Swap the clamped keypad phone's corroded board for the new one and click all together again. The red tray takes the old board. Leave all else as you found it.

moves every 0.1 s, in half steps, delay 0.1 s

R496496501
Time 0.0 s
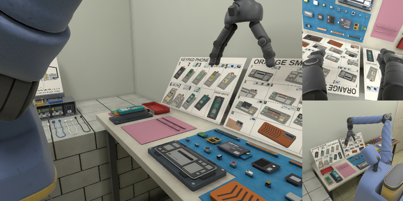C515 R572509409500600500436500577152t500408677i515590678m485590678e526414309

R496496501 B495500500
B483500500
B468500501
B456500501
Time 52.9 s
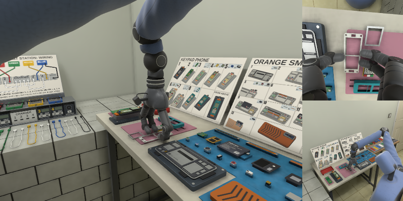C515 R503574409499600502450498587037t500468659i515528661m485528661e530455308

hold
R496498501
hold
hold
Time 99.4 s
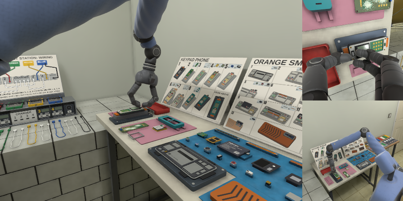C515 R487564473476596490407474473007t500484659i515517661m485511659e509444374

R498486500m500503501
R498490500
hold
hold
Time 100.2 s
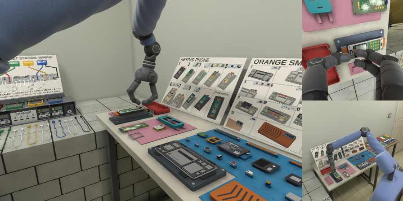C515 R486561471476597490407475473007t500484658i515515660m485514660e509442372

R475498441503504493500
R467496424504506489500e524488432
R462496409504508487500e523484424
R457494403504508485500e521484422
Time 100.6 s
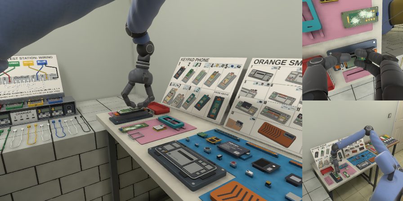C515 R480561456483598494404482477007t500484658i515514660m485514660e514440357

R457498399504510485500e517486423
R459498401504510487500e511486428
R460500405502508488500
R467512424501506490500
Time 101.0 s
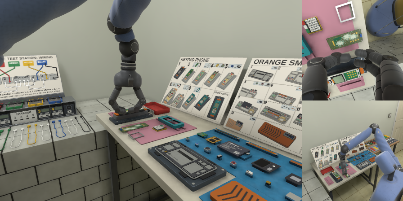C515 R471561433495600499402495483007t500484658i515514660m485514660e517436342

R476528447499504494500
R488534471500502498500
R494528489
R496518499
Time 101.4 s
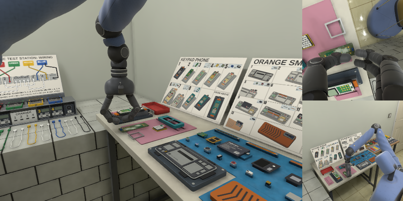C515 R469567428497600499401497485007t500484658i515514660m485514660e519439339

R496510501
hold
hold
hold
R498506500e500502502
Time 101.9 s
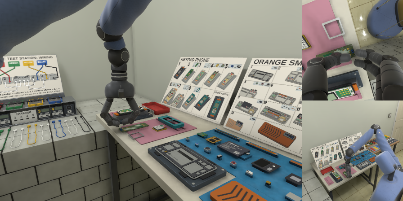C515 R469569428496600499401496485007t500484658i515514660m485514660e520440340

R498514500
R498516500
R498512498
R498508498
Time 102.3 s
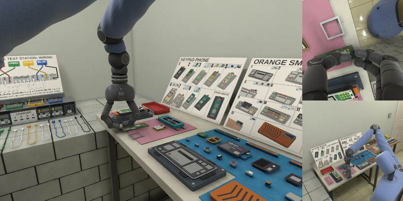C515 R469572428496600499401496485007t500484658i515514660m485514660e520441341

R498504500
hold
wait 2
Rt500505500i500495500m500495500
hold
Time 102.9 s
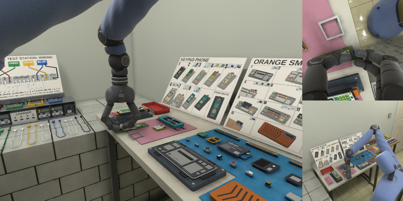C515 R469573428496600499401496485007t500484658i515514660m485514660e520442342

Rm500495500
Rt500504500i500495500m500495500
Rt500500499i500499500m500499500
R496494501t500500499i500499499m500499499
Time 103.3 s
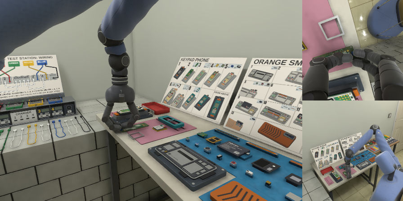C515 R469573428496600499401496485000t500489659i515510661m485508660e520442342

R496488501t500502499i500497499m500499499
R498478500
R497466507
R495454519499500504500i500497498
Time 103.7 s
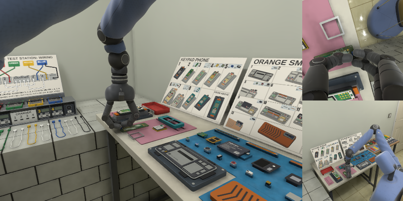C515 R469570428496600499401496485000t500489659i515510661m485508659e519440340

R490452542499500508500e489486510
R484458569500498512500e489494532
R481472590500498514500e490508554
R480488598500498516500e493522564
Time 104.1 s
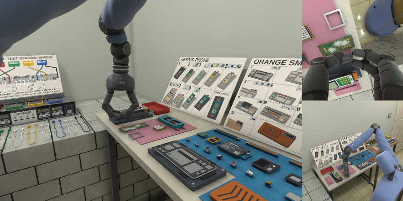C515 R467561438490599499402490484000t500489659i515510661m485507659e516438347

R481496592500498514500
R483498577501498510500
R486500557501500508500
R491504536
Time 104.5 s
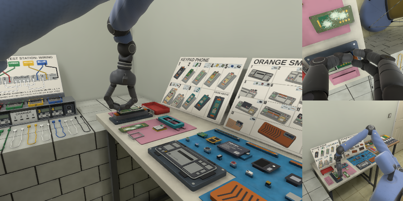C515 R464561457481598498403481483000t500489659i515510661m485507659e515442359

R495508519
R497508507502500500500
hold
R498500498
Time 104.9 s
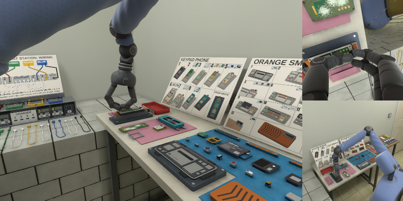C515 R463563460479598498404479483000t500489659i515510661m485507659e515444361

hold
hold
hold
R498502500
R498504500
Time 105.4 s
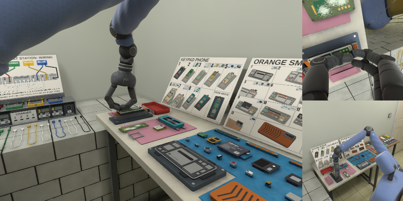C515 R463563460479598499404479483000t500489659i515510661m485507659e515444361

R498504500
R498504500
R500502500
R502500498500500498500
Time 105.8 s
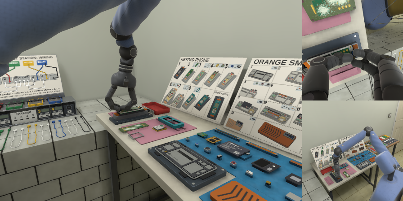C515 R463564460479598498404479483000t500489659i515510661m485507659e515445362

R500500498500500486500
R496500499500502476500e468466529
R494498501501502480500
R496498501501500492500
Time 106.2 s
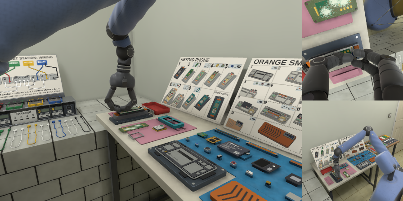C515 R464565460490599499402490484000t500490659i515510661m485507659e511439365

hold
hold
Rt500501499
Rt500500499i500499500
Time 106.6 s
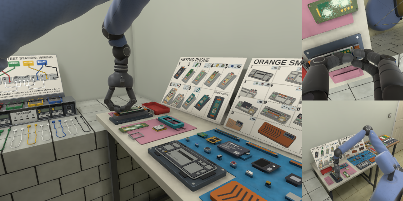C515 R464565460491600499402491483000t500490659i515510661m485507659e511439365

Rt500499500i500501500m500501500
Rt500498500i500503500m500503500
Rt500496500i500504500m500504500
Rm500505500
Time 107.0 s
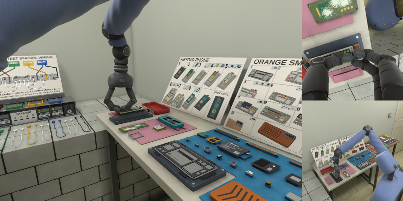C515 R464565460491600499402491483000t500488659i515512661m485509659e511439365

hold
hold
R498496500
R496494501i500500499
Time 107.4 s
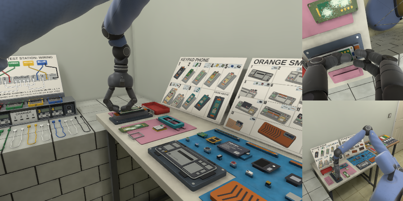C515 R464565460491600499402491483005t500485659i515514661m485513659e511439365

R496490501
R496486501
R498482500m500501501
R498486500
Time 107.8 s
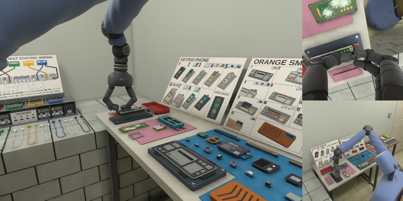C515 R464563460491600499402491483005t500485658i515514660m485513659e510438365

R498490500
R498494500
hold
hold
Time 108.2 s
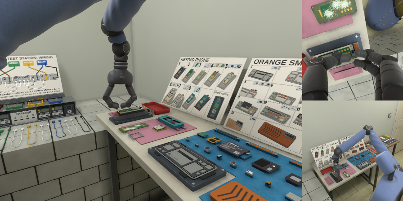C515 R464561460491600499402491483006t500485658i515514660m485513660e510438364

R505498493500504500500t500496500i500504500m500504500
R516496485500510498500t500487500i500512500m500513500
R532496473498520498500t500484501i500515500m500515499
R545498465498530498500m500512500e522506454
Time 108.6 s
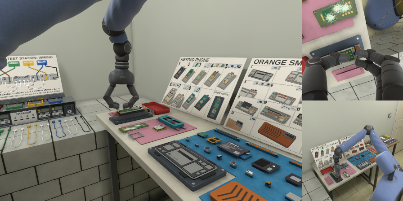C515 R468561457492600499401492491025t500475659i515523660m485523660e512438360

R560498457498544498500t500494501e528508441
R569496449497554496500t500498500e532512431
R573496445497562494500t500500499e532516429
R571498445497564494500e528518431
